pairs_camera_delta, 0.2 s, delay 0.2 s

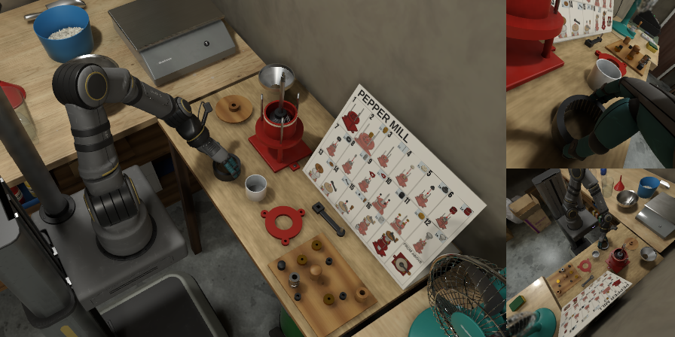R -74 -13 1428, 22 40 89, 67 60 -43, 70, tips 13 -1 104, 18 81 105, 3 83 105. Base. Camera 1183, 0 -58 -81

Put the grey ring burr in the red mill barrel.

position x=+0 y=-22 z=-23 rotation rx=-0.1 ry=+0.4 rz=-0.3 grip=-15 thumb thumb_x=+1 thumb_y=+28 thumb_z=-1 index index_x=-1 index_y=-19 index_z=+1 middle middle_x=+0 middle_y=-10 middle_z=+0 | base forward=+0 left=+0 turn_left=+0.0
